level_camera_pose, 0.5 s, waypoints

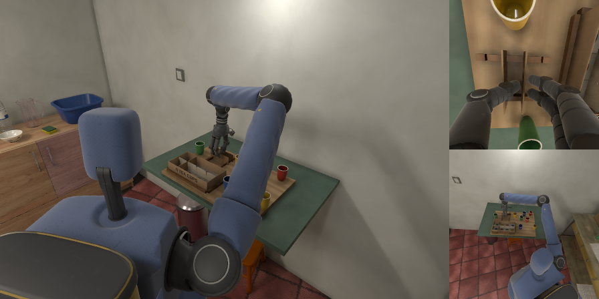R -13 730 1247, -5 100 -6, -65 -8 -76, 13, tips 0 -19 177, 15 17 178, -15 17 178. Camera 803, 1 49 87, 100 -2 0
R497682562495600494435492424013t500500500i500500500m500500500

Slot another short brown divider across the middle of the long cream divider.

R497683562495600494435492424002t500506500i500495500m500494500
